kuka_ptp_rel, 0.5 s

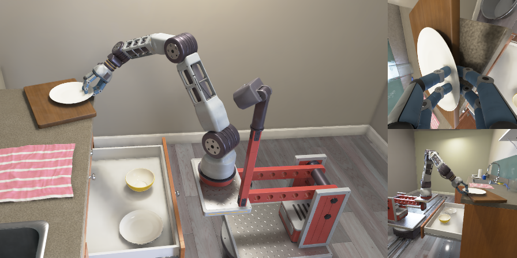R joints 48 30 86 55 57 83, 898 -381 474, 69 26 -67, -63 -23 -74, 2, tips 18 -9 146, 18 9 147, -18 10 148, -18 -8 147. Torso joints 224. Base. Camera 713 1253 1390, -17 -80 -57, -98 16 7

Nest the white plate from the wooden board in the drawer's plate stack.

PTP_REL {A1 1.65, A2 -2.04, A3 -0.49, A4 1.78, A5 3.04, A6 -0.30}
GRIP(0.0)
SET_thumb({thumb_x 0.0, thumb_y 25.5, thumb_z -15.8})
SET_index({index_x 0.0, index_y -35.8, index_z -26.0})
SET_middle({middle_x 0.0, middle_y -34.8, middle_z -26.2})
SET_ring({ring_x 0.0, ring_y 36.9, ring_z -25.4})
